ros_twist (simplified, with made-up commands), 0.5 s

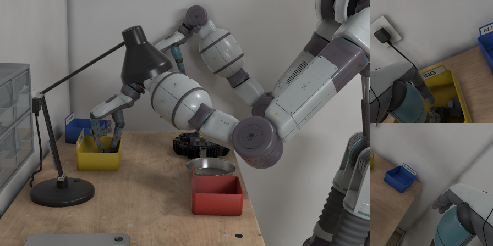R 645 -321 207, 0 0 -100, 99 10 0, 119, tips 21 -14 152, 30 130 154, 6 130 155. L 773 104 59, 0 -1 -100, -92 -39 0, 9, tips 21 -37 153, 24 -77 155, 9 -55 79. Base. Camera 396 1662 567, 8 -96 -27, -100 -9 3

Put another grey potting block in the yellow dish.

right_twist: {linear: {x: 0.000, y: 0.000, z: 0.000}, angular: {x: 0.00, y: 0.00, z: 0.00}}
right_gripper: {position: 0.119}
right_thumb: {thumb_x: 0.000, thumb_y: 0.000, thumb_z: 0.000}
right_index: {index_x: 0.000, index_y: 0.000, index_z: 0.000}
right_middle: {middle_x: 0.000, middle_y: 0.000, middle_z: 0.000}
left_twist: {linear: {x: -0.128, y: -0.040, z: 0.079}, angular: {x: 0.00, y: -0.01, z: -0.43}}
left_gripper: {position: 0.009}
left_thumb: {thumb_x: 0.000, thumb_y: -0.006, thumb_z: 0.000}
left_index: {index_x: -0.002, index_y: -0.002, index_z: 0.000}
left_middle: {middle_x: 0.000, middle_y: 0.002, middle_z: 0.019}
cmd_vel: {linear: {x: 0.000, y: 0.000}, angular: {z: 0.000}}
